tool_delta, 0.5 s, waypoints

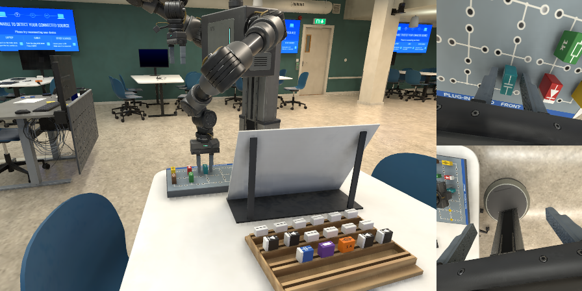R -186 24 1267, 0 100 0, -53 0 85, 110. L -53 433 985, 0 100 0, -98 0 -20, 36. Base. Camera 479, 0 32 95, 100 0 0

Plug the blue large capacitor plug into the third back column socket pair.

R500500500 L529512456499499508500 B500500500
